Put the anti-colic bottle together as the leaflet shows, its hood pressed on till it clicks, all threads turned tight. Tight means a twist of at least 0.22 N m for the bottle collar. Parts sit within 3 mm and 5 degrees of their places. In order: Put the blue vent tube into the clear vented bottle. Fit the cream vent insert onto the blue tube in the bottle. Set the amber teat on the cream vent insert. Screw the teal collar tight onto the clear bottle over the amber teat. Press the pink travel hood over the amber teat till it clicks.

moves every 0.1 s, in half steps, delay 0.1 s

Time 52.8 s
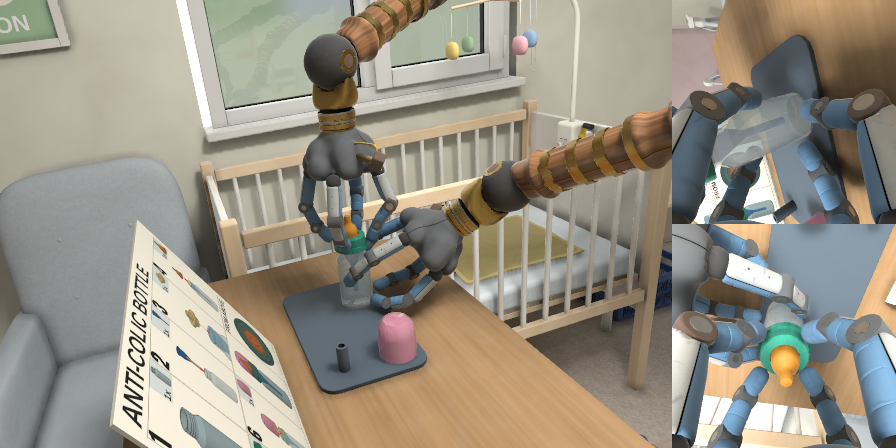C522 R495587454500600498404500527054t500463679i536500679m500537679r463500679e573481516 L502611454419557512550558564066t500535679i546502685m498449686r465500679e629525381

Rt500505500i494500500m500496500r501500500
Rt500499500i499500500m500496501
R502500500t500505498i492500497m500494498r508500497
R502508500t500517492i476500488m500478489r525500489
R502514500500506502500t500528485i462500477m500465478r538500478
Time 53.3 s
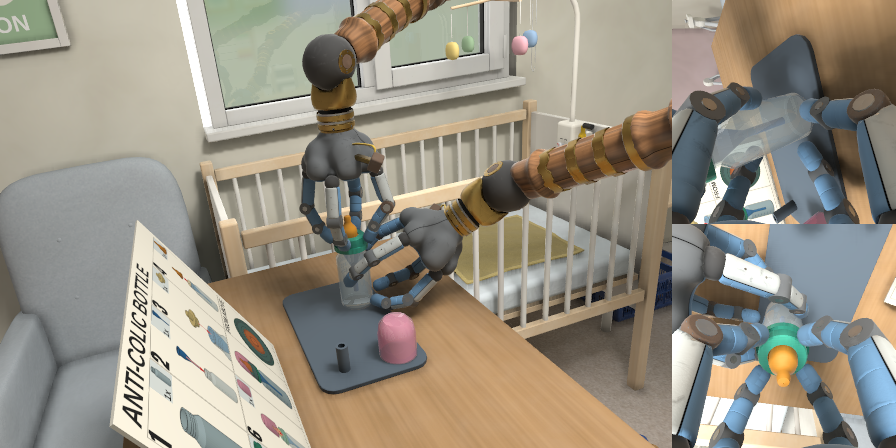C522 R494587454500600498404500527046t500466679i532500679m500532679r466500679e573482516 L502611454419557512550558564066t500535679i546502685m498449686r465500679e629525382

R502514500500530502500t500530483i459500473m500462475r542500474
R502516500500554500500m499463476e493508491
R502516500500564500500r541500475e493506489
R502518500500568500500m500462476e495508491
R502520500500568500500e495508491
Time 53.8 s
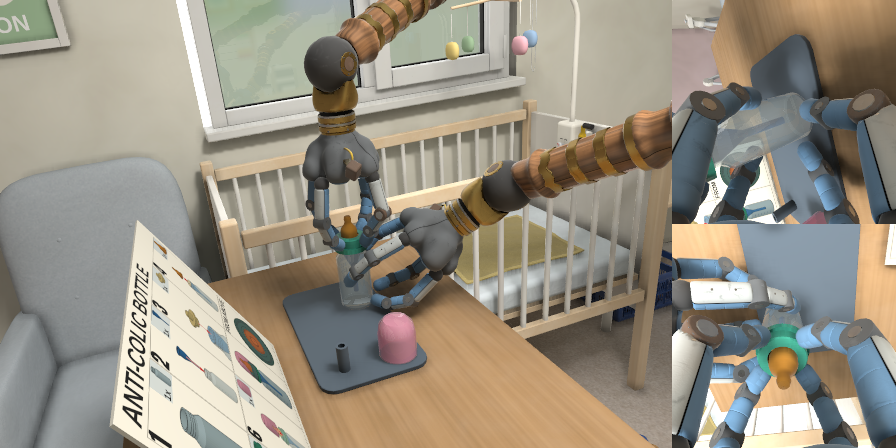C522 R494588454499600499422499563044t500468678i530500678m500531677r467500678e573481515 L502611454419557512550558564066t500535679i546502686m498449687r465500679e629526382

R504520500498568500500
R504520500498568502500
R504520500498568502500e498510496
R504520500498568500500e495508493
R502520498500568500500e495512491
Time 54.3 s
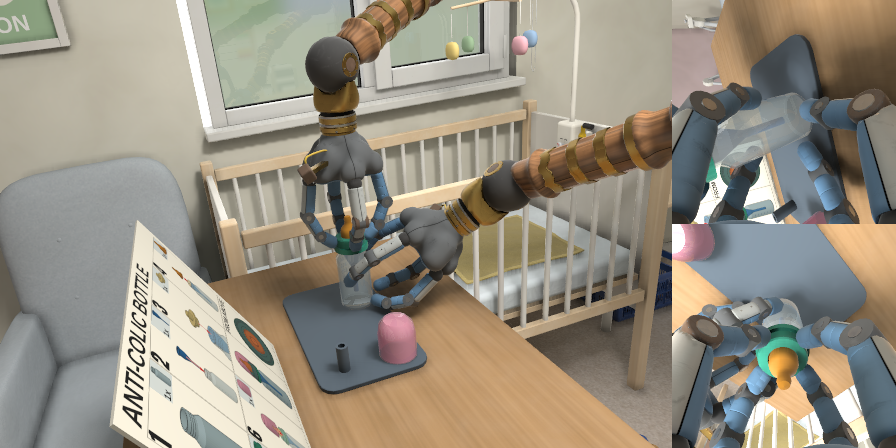C522 R494588454498600500477499597044t500468678i530500678m500532678r467500678e572479514 L502611454419557511550558564066t500535679i546502686m498449687r465500679e629526382

R502520498500568502500e495508491
R504520500498568502500e498510496
R502520500498570500500e495512493
R502520500498566500500e495512493
R504520500498544500500
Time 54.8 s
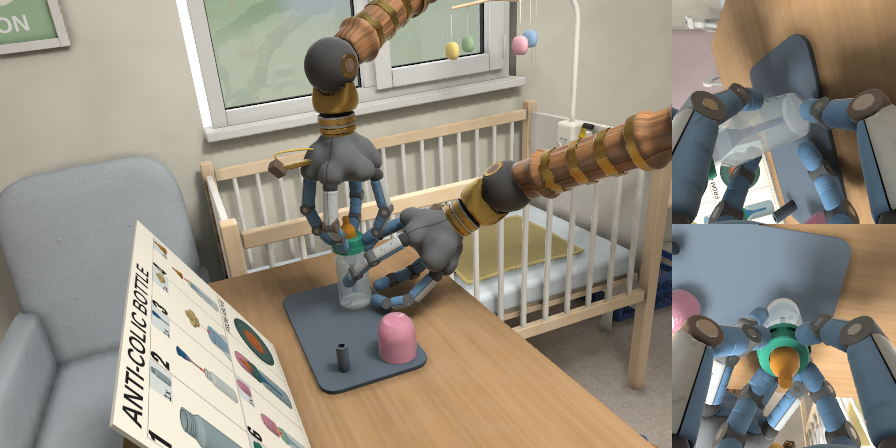C522 R494588454498600501539499592044t500468678i532497678m505532678r468503678e571478513 L502611454419557512550558564068t500535679i544502685m498447687r465500679e629526381

R508520499500520500500
R508520499500508500500
R506520499498506500500
R506520501498506498500
R508520501498506498500
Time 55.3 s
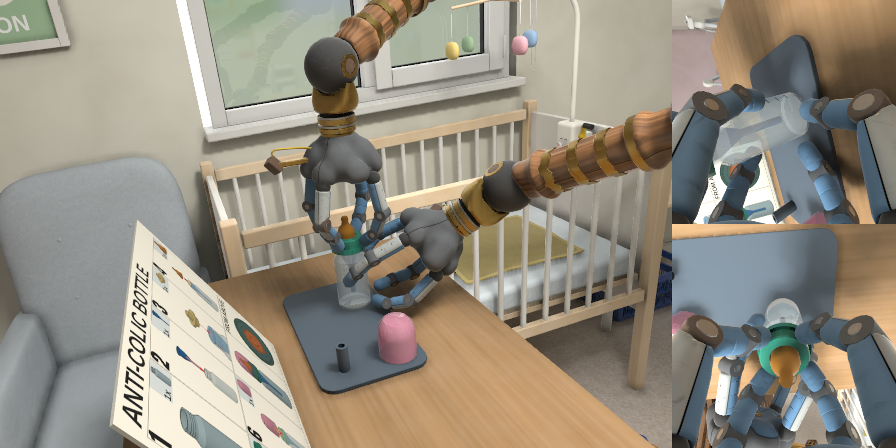C522 R494588454498600502552500585044t500468678i533496678m506532678r469504678e571477512 L502611454419557512550558564068t500535679i543503685m498447687r465500679e629526381

R508520499498508500500
hold
R506520499498506498500
R506520499498508498500
R506520499500508500500e497510494
